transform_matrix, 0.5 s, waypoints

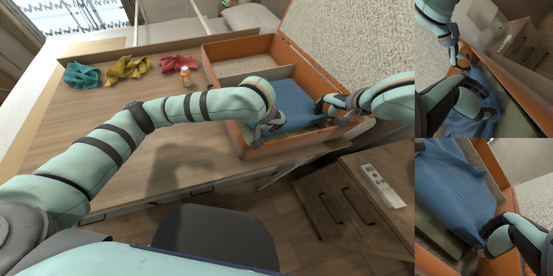R 516 -313 51, 5 -17 -98, 96 27 0, 24, tips 12 21 105, 18 57 105, 3 58 105. L 436 -128 52, 18 3 -98, -39 92 -4, 24, tips 13 -21 104, 18 -58 105, 3 -58 105. Base. Head 9 49. Camera 167 10 426, 50 10 -86, 15 -99 -3
right matrix: -0.270 0.962 0.047 0.516 0.947 0.274 -0.168 -0.313 -0.174 -0.001 -0.985 0.051; gripper: 0.024; thumb: 0.012 0.021 0.105; index: 0.018 0.057 0.105; middle: 0.003 0.058 0.105
left matrix: -0.903 -0.390 0.177 0.436 -0.392 0.920 0.028 -0.128 -0.174 -0.044 -0.984 0.052; gripper: 0.024; thumb: 0.013 -0.021 0.104; index: 0.018 -0.058 0.105; middle: 0.003 -0.058 0.105
base: 0.000 0.000 0.000
head: 0.149 0.850

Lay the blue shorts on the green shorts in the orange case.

right matrix: -0.279 0.960 -0.001 0.511 0.946 0.275 -0.173 -0.315 -0.166 -0.049 -0.985 0.086; gripper: 0.030; thumb: 0.012 0.019 0.105; index: 0.018 0.060 0.106; middle: 0.003 0.061 0.105
left matrix: -0.921 -0.387 0.048 0.423 -0.380 0.917 0.120 -0.100 -0.091 0.092 -0.992 0.077; gripper: 0.030; thumb: 0.013 -0.018 0.104; index: 0.018 -0.059 0.105; middle: 0.003 -0.060 0.105
base: 0.000 0.000 -0.001
